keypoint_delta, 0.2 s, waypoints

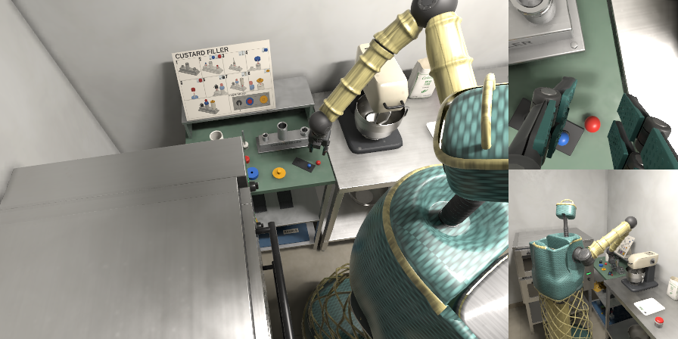R 197 1124 858, 8 97 24, 94 0 -35, 45. Base. Camera 1213, -6 83 56, 100 8 0

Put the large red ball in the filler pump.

R503517484516499508507498489 B500500500
